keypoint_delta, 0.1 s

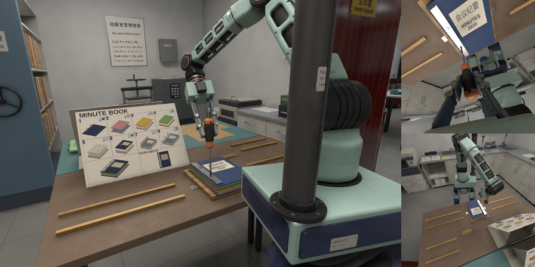R 21 195 745, 19 78 -59, 97 -5 24, 32. Base. Camera 411, -1 27 96, 100 3 0

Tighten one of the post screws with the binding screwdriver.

R515501502506501506447503485
